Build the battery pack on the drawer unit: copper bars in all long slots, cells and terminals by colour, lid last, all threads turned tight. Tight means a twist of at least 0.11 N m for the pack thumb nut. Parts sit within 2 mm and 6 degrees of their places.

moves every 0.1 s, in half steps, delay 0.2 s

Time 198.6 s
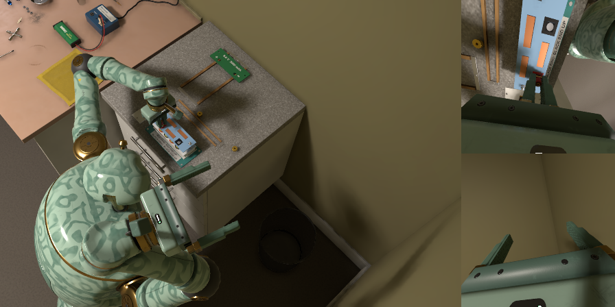C563 R504693327590489542542503410110e492760306 L452862460500600500427500432011e390826492

L500500500498500500500
L500504500484500499500
L498506500471500499500
L498506500478500500500
L500506500
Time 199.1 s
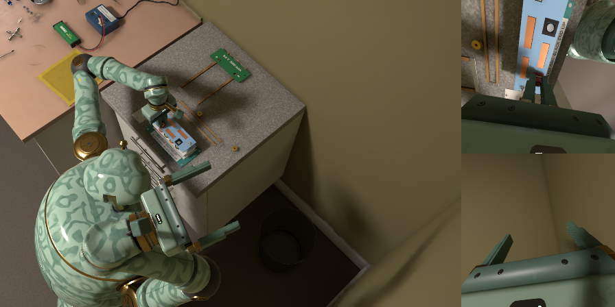C563 R504693326590489542542504410110e492760306 L452862460500600495426497432011e389826492

L500502502
L501502504502500500500
L501504504510500498500
L500504502518500499500
L500504500520500501500
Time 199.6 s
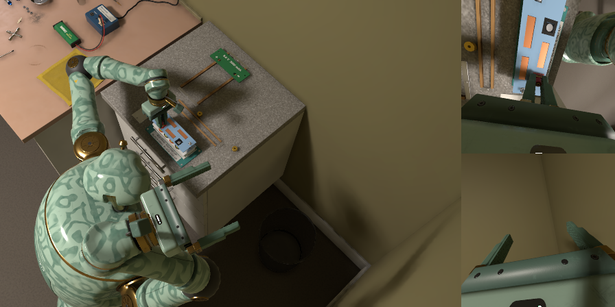C563 R504693326590489542542504410110e492760306 L452863460500599485426490433011e386826491

L500504500518500501500
hold
hold
hold
L500502500500500500510
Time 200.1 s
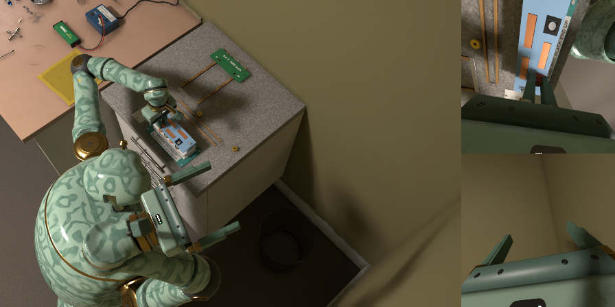C563 R504693326590489542542504410110e492760306 L452864460500600500427500432011e389826492

L500502500502500500506
L500502500502500500500
L500502500
L500492500
L500476500
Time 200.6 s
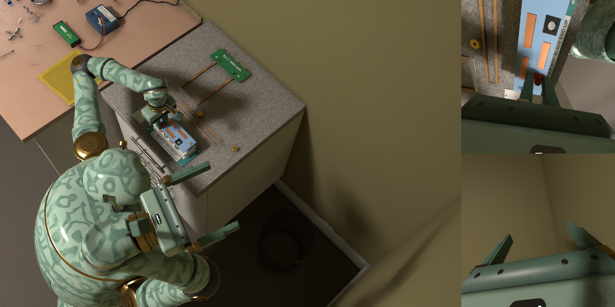C563 R503693326590489542543503410110e492760306 L452864460500600500426500432018e390826492

L500464500
L500462500
L497472505
L490488516
L479498536500500500507
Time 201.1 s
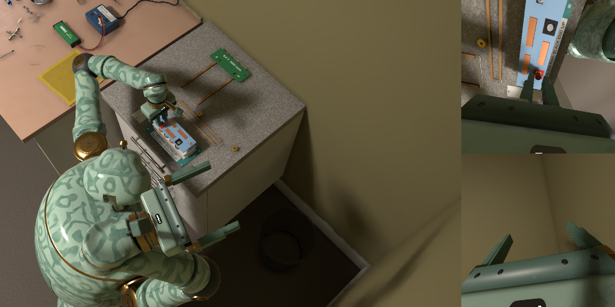C563 R504693326590489542542503410110e492760306 L452858460500600500426500432017e391825492

L467500556
L457506574
L455520582e429516477
L456534580e437520476
L464544567
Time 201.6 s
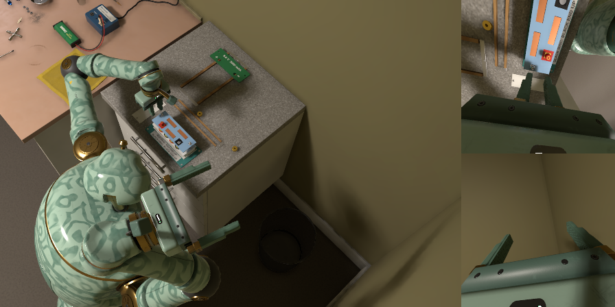C563 R504693326590489542543503410110e492760306 L446857472500600499426500432024e380826489

L475544545
L485540523
L495528507
L498512500
hold
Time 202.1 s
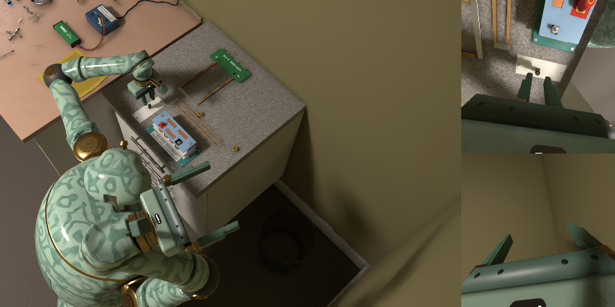C563 R503693326590489542542503410110e491760306 L438867487500600499426500432024e368829484

hold
hold
L502526500500500500497
L502552500
L500550498
